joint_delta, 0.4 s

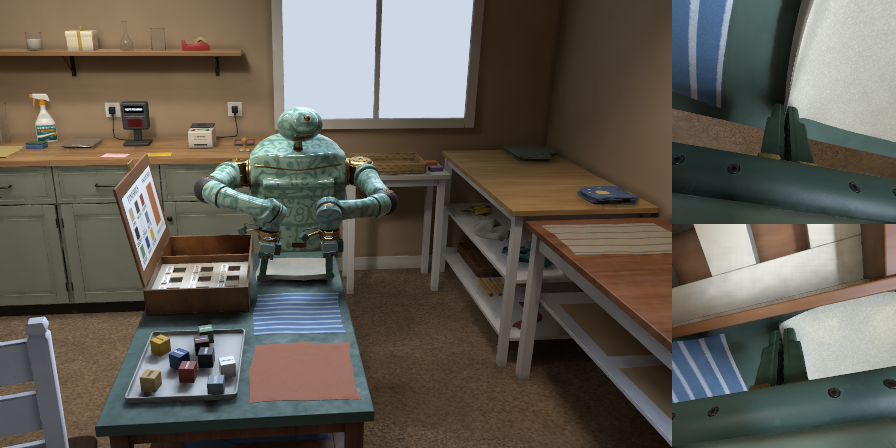R joints 115 19 -99 74 -127 110 -71, 644 -134 34, 6 -17 -98, -100 0 -6, 3. L joints 102 14 -77 69 117 -119 3, 652 80 33, 6 0 -100, -100 0 -6, 3. Torso joints 143. Base. Camera 2429 -72 834, -94 9 -33, 9 100 1

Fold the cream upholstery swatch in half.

R552554509667465520607502 L540565484679508497616501 B500500500
